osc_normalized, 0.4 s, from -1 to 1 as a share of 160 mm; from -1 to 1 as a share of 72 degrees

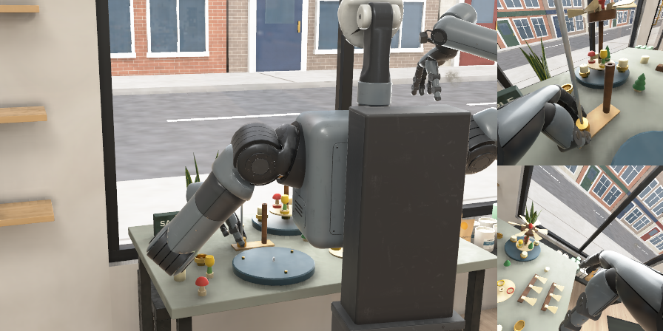R 492 -323 454, 0 0 -100, 100 0 0, 96, tips 17 -13 122, 29 106 123, 6 107 125, -18 107 121. L 598 169 28, -6 -47 -88, -99 13 -1, 23, tips 16 -23 123, 25 -62 125, 6 -63 125, -13 -40 66. Base. Camera -1096 447 670, 96 -17 -24, -17 -98 1

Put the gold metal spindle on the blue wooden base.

[0.000, 0.000, 0.000, 0.000, 0.000, 0.000, -1.00, 0.000, 0.000, 0.000, 0.000, 0.000, 0.000, 0.000, 0.000, 0.000, 0.000, 0.000, 0.000, 0.000, 0.000, 0.000, 0.000, 0.000, 0.000, 0.91, 0.010, -0.103, -0.026, -0.002, 0.025, -0.019, 0.000, 0.040, -0.020, 0.000, 0.000, -0.018, 0.000, 0.000, 0.000]
